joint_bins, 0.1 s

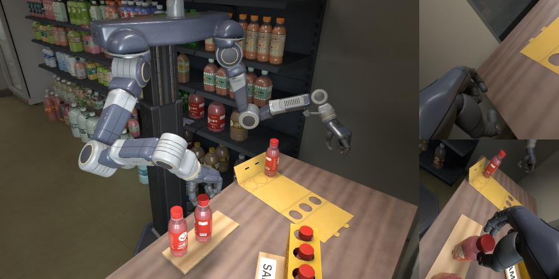R joints 52 49 -60 88 81 -100 -70, 442 -199 177, 0 0 -100, -8 100 0, 39, tips 15 19 125, 23 73 125, 6 73 125, -10 40 66, -21 39 60. L joints 53 24 -13 84 40 -75 -48, 503 433 112, 17 -3 -99, -97 16 -17, 22, tips 16 -21 107, 17 -73 107, 6 -43 74, -10 -40 66, -22 -39 60. Torso joints 630. Base. Camera 971 -605 735, -68 55 -48, 63 78 1

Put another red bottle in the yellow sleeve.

128 127 127 128 127 129 128 81 128 129 128 128 127 128 128 127 128 128 128 128 128 128 128 128 128 128 128 128 128 128 58 128 128 128 128 128 128 128 128 128 128 128 128 128 128 128 128 128 128 128
